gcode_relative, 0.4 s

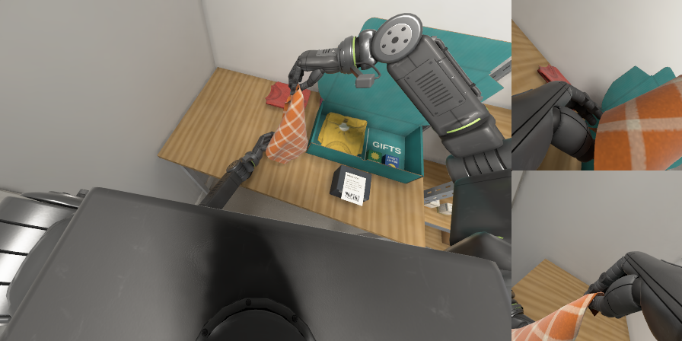R 489 -22 1174, -5 33 -94, 25 92 31, 0, tips 11 37 104, 19 41 105, 5 42 106, -10 38 102, -23 40 92. L 495 -16 936, 29 -95 13, -96 -29 0, 29, tips 12 -18 104, 18 -60 105, 3 -60 105, -11 -61 102, -23 -62 92. Base. Camera 112 10 1490, 40 7 -91, 18 -98 0

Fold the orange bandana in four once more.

T2 G91 G1 X1.0 Y-0.5 Z0.3 A0.0 B0.0 C0.0 S22.4
T2 M100 (thumb) 0.2 -4.1 0.0
T2 M100 (index) 0.0 3.7 0.0
T2 M100 (middle) 0.0 4.5 0.0
T2 M100 (ring) 0.0 2.9 0.0
T2 M100 (little) -0.1 4.7 0.0
